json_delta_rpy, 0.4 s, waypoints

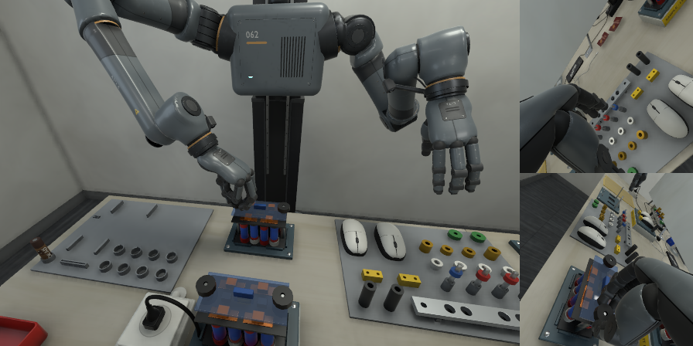R 467 -67 857, -1 -1 -100, 29 96 -1, 19, tips 17 27 123, 25 63 124, 6 63 124, -13 42 57. L 437 346 946, -13 26 -96, -98 11 16, 96, tips 17 13 122, 29 -106 123, 6 -107 125, -18 -107 121. Base. Camera 885 38 1190, -85 -10 -52, -11 99 -2

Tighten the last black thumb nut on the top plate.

{"right": {"position": {"x": 2.3, "y": 0.7, "z": -0.1}, "rotation": {"roll": 0.3, "pitch": -0.7, "yaw": -53.6}, "grip": 0.06, "thumb": {"thumb_x": 1.5, "thumb_y": 14.8, "thumb_z": -4.0}, "index": {"index_x": -1.0, "index_y": -6.8, "index_z": -2.1}, "middle": {"middle_x": 0.0, "middle_y": -8.6, "middle_z": -3.4}, "ring": {"ring_x": 0.1, "ring_y": 0.2, "ring_z": -0.5}}, "left": {"position": {"x": 0.1, "y": 0.4, "z": -0.3}}, "base": {"forward": -0.1, "left": 0.0, "turn_left": 0.0}}
